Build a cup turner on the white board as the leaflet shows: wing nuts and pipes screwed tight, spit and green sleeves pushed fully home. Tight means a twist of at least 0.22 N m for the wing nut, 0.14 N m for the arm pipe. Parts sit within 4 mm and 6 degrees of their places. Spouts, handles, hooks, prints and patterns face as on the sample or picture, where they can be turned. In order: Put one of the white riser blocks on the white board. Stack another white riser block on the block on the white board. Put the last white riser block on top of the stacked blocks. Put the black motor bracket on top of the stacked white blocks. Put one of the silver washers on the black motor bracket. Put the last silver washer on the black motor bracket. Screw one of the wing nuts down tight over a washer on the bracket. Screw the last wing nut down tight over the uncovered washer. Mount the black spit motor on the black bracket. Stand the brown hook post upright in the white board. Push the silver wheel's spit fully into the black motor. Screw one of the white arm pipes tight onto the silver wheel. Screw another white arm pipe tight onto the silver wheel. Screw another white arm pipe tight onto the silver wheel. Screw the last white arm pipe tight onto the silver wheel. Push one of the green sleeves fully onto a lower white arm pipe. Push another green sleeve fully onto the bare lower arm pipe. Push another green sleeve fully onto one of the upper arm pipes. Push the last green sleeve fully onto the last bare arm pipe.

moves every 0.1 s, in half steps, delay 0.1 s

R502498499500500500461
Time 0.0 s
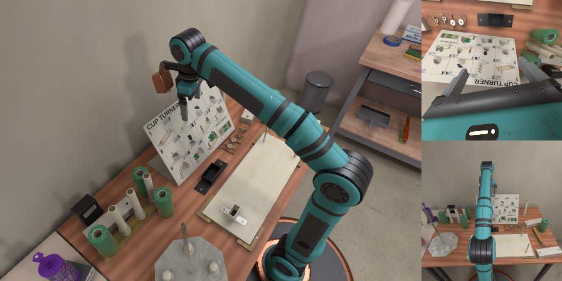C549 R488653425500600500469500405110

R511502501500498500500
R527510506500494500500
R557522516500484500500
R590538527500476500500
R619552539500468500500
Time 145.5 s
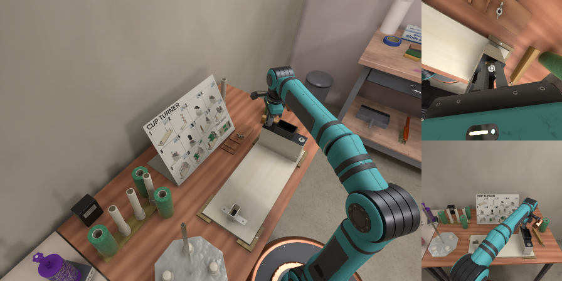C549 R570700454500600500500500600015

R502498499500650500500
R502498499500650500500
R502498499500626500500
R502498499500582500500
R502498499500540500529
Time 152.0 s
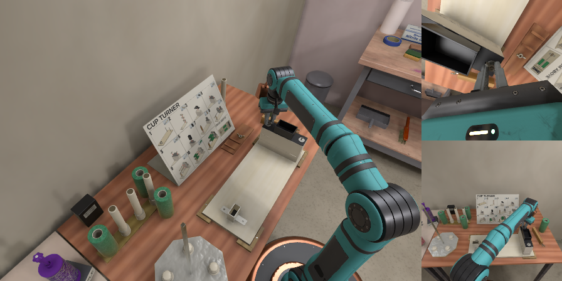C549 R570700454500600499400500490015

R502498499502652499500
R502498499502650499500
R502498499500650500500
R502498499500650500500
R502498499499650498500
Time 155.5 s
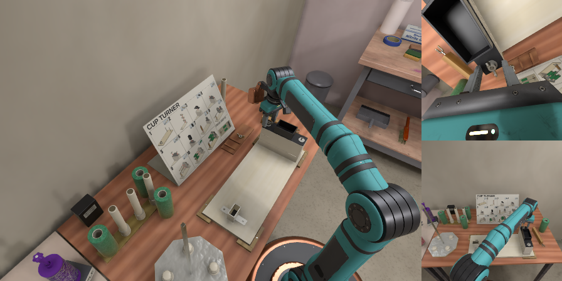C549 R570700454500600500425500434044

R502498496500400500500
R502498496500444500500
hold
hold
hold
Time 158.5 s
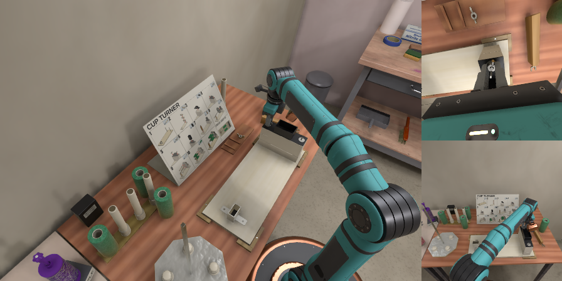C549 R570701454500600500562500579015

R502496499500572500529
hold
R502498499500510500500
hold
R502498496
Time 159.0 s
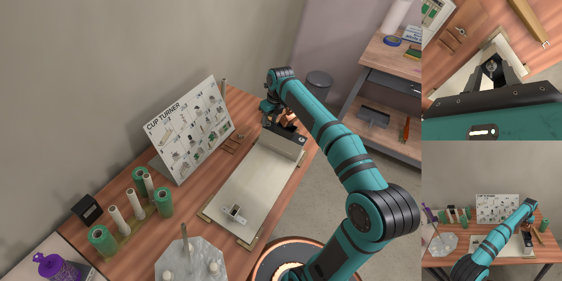C549 R570701454500600500589500547044

R502498496500468500500
R502496496500424500500
R500496497500384500500
R502496499500364500500
R502498499500358500500
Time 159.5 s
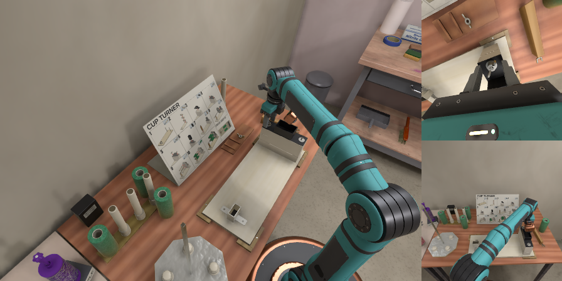C549 R570701454500600500570500571044

R502498499500356500500
R500498497500354500500
R500498497501354502500
R502498496501354502500
R503496497501354502500
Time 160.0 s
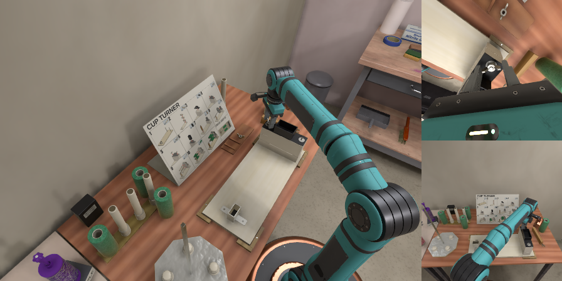C549 R570701454500600499469501595044

R503496497503354500500
R502496499502354499500
R500498497500354500500
R500498497500354500500
R500498497500354500500
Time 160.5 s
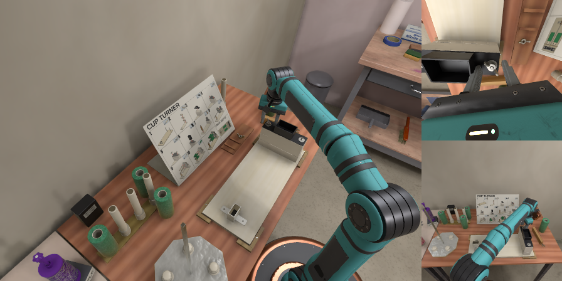C549 R570701454500600500403500524044

R503496497501354502500
R502496496501356502500
R503498497500356500500
R500498497500354500500
R502498499500354500500
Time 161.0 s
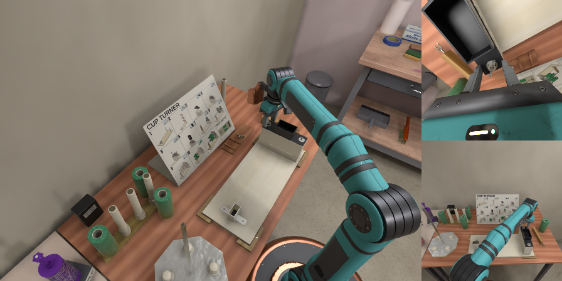C549 R570701454500600500427500431044

R502498499498354501500
R503496497500354500500
R500498497500354500500
R500496497500354500500
R500498497500354500500
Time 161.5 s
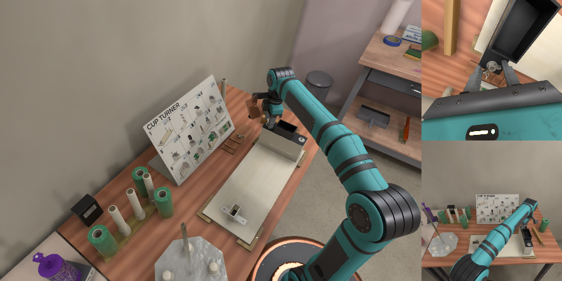C549 R570701454500600500520500402044

R502498499500356500500
R503498497500356500500
R503496497500376500500
R500496497500416500500
R500496497
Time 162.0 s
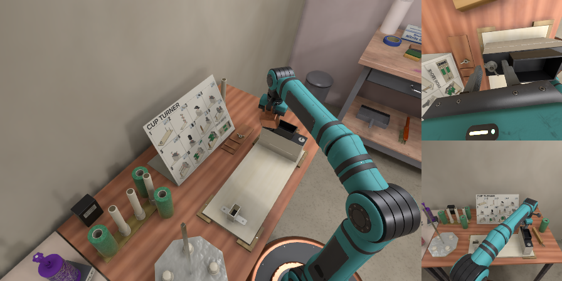C549 R570701454500600500588500453044

R500498497
hold
hold
R502498499500500500460
R502498499500500500460
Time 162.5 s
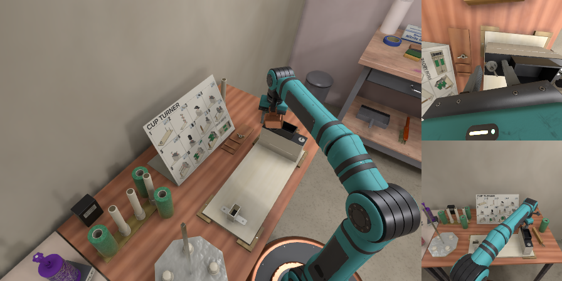C549 R570701454500600500595500470041

R502498499500500500470
hold
R502496496500504500500
R502496496500522500500
R502498496500550500500
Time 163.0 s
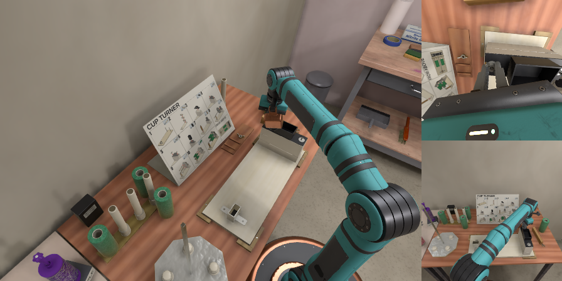C549 R570701454500600500595500469015

R502498496500586500500
R502498496500618500500
R500498497500638500500
R500498497500648500500
R500498497500650500500
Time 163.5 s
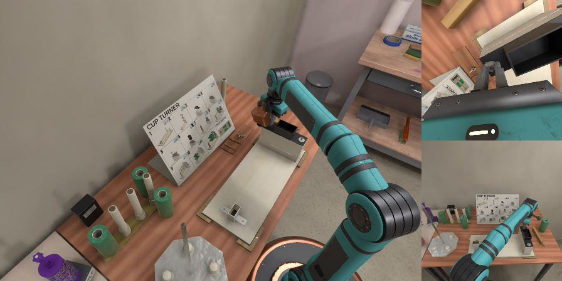C549 R570701454500600500555500417015

R500498497500650500500
R500498497500650500500
R502498499501652502500
R502498499501652502500
R502498499501652502500
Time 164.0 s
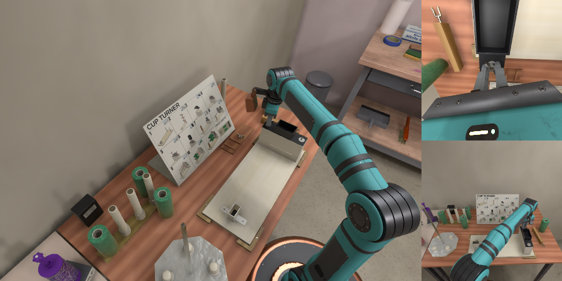C549 R570701454500600499456500410015

R502498499500650500500
R502498499500650500500
R502498499502652499500
R502498499502652499500
R502498499502652499500
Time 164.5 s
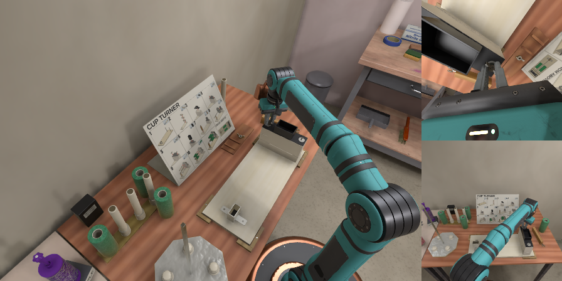C549 R570701454499600499400499493015

R502498499502652499500
R503498500502652499500
R503498500499652498500
R503498500499648498500
R503498500499630498500
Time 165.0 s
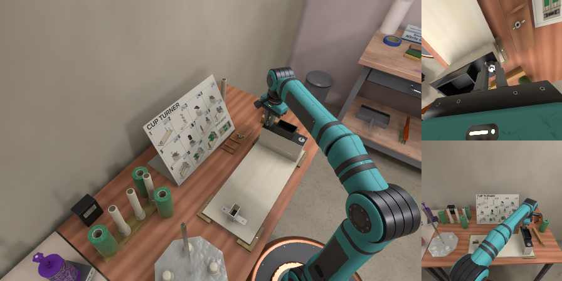C549 R570701454499600500443500582015

R502498499502606499500
R502498499502568499500
R502498499502538499500
hold
hold
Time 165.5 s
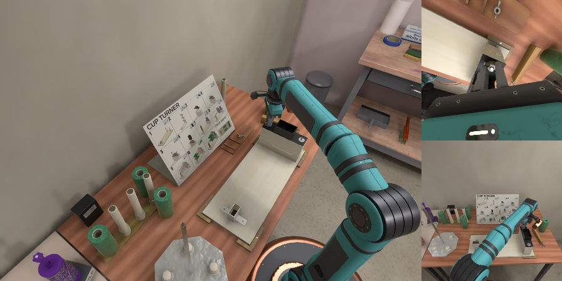C549 R570701454500600500496500600016

hold
hold
R502498499500504500518
hold
hold
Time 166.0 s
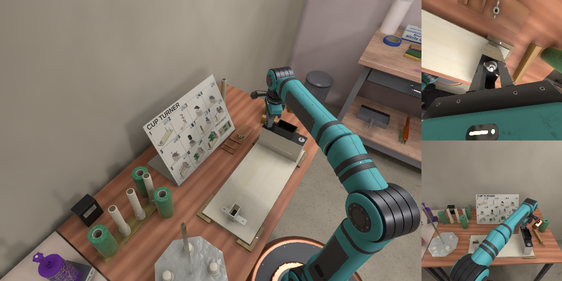C549 R570701454500600500498500600034

hold
hold
hold
R503486497
R500472497
R499452498500494500500
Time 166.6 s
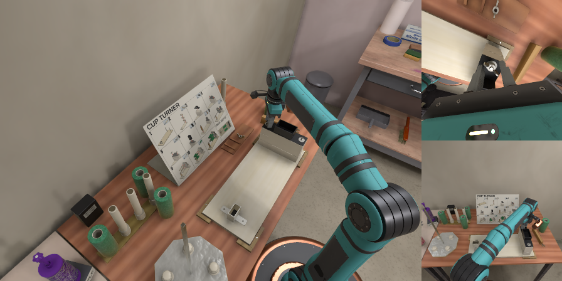C549 R570701454500600500499500600034

R493440501501484502500
R483442505500462500500
R471454507500440500500
R457470511500416500500
R448484514501400502500
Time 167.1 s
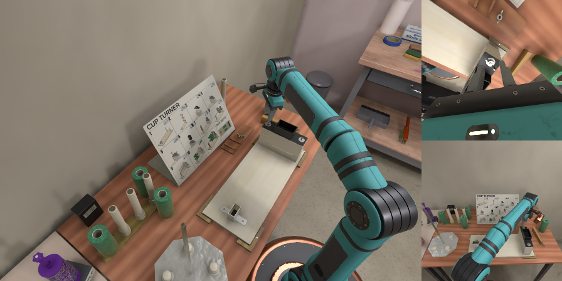C549 R567691455500600500477500597034

R442494516501388502500
R442496516501384502500
R444500515500384500500
R448506514500384500500
R457520511500384500500
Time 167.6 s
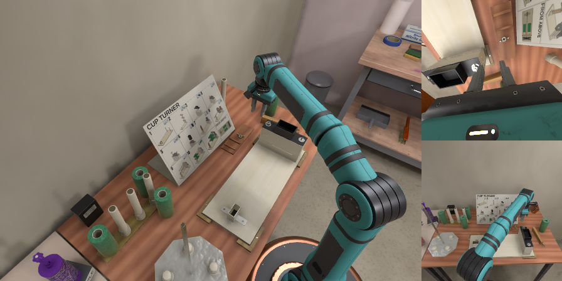C549 R555690459500600500416500554034

R467532508501384502500
R476544506501384502500
R481552503501382502500
R484556503500382500500
R486558502500382500500
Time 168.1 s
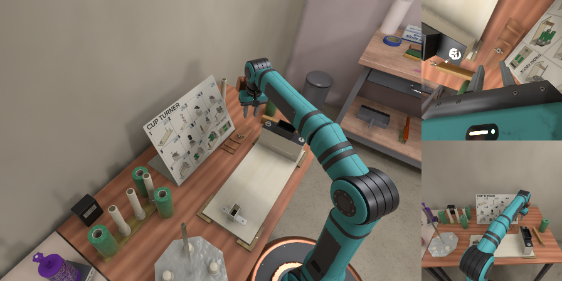C549 R549698461500600500403500476034

R487558503498384501500
R487556503498384501500
R487556503498384501500
R486556502501384502500
R486558502501386502500
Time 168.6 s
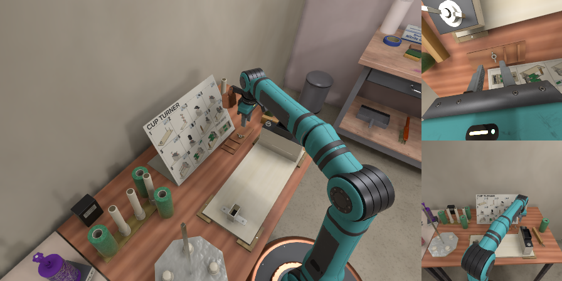C549 R546710462500600499450500413034

R486556502501388502500
R489550502500400500500
R490540501500416500500
R494528500500440500500
R496516498500460500500
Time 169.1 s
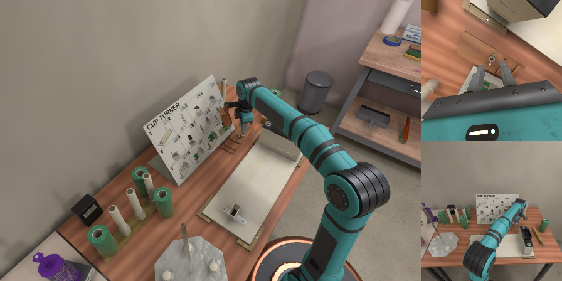C549 R543720463500600500518500402034

R499508498
hold
hold
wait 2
R500504497
R500514497500498500500
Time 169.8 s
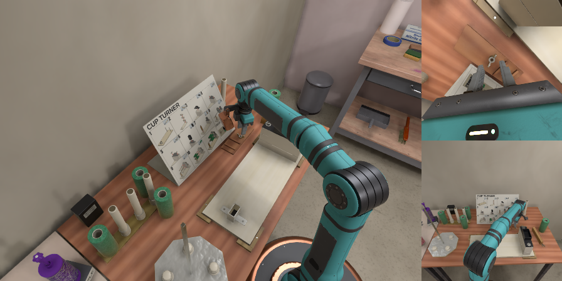C549 R543722463500600500530500405034

R502530496
R503542497
R503546497
R502544499
R500532497
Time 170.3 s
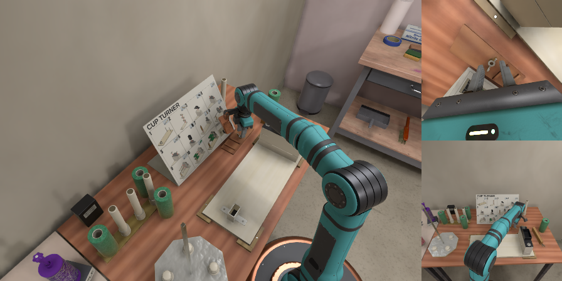C549 R543728463500600500531500405034

R500520497
R500510497
hold
hold
hold
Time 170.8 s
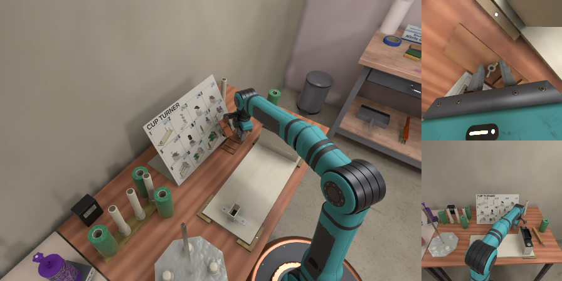C549 R543733463500600500531500405034

R502496499501500502466
hold
hold
hold
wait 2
R502484496
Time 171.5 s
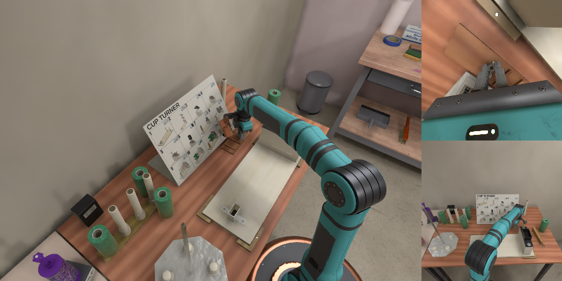C549 R543733463500600500531500405015

R502468496500498500500
R508434493500494500500
R513404491500488500500
R527374482500476500500
R538354474500464500500
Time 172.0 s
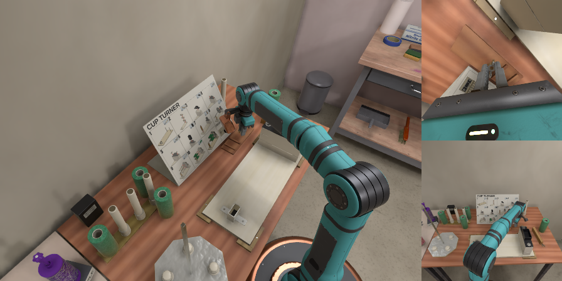C549 R544726462500600500533500406015

R549342468500456500500
R556340464500452500500
R565350459500450500500
R577370451499448498500
R597404438499448498500
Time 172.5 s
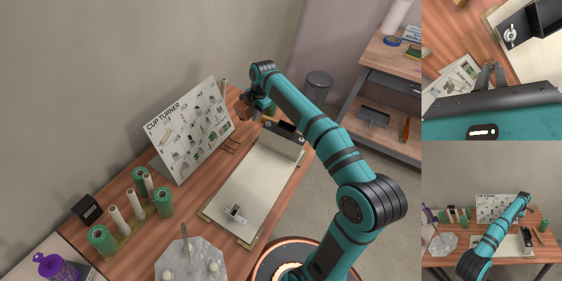C549 R554693456499600500562501421015

R618438425500446497500
R634468414502448499500
R643486408502448499500
R643498408500450500500
R637504414499452498500
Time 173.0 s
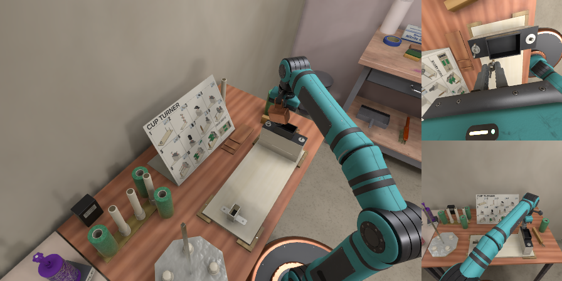C549 R578683441499600500586501449015

R611514429499462498500
R583524446500472497500
R549528468500484497500
R525524483
R510516494
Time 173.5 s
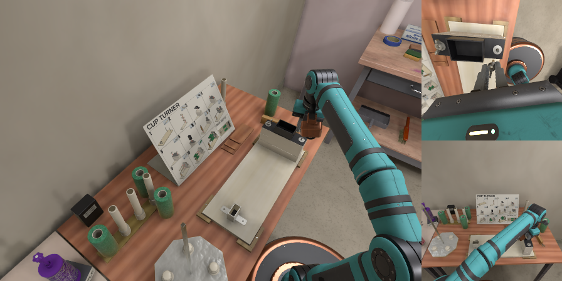C549 R596687429500600500595500469015

hold
hold
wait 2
R506502500
R511506504
R519516507
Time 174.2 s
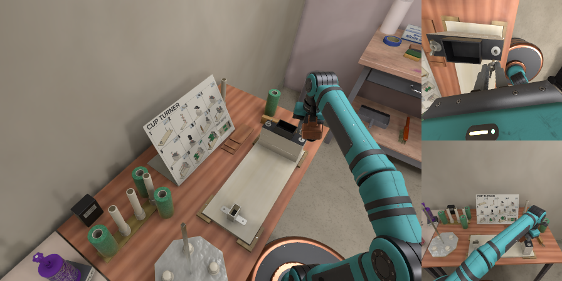C549 R597688429500600500595500470015

R526522509
R526526509
R521524506
R511522504
R506520500
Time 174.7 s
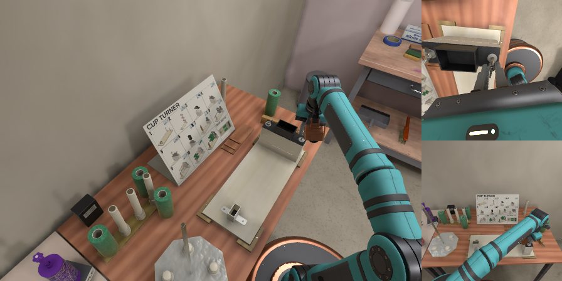C549 R601692431500600500595500470015

R504520499
R503520497
R503518497
R500514497
R500510497
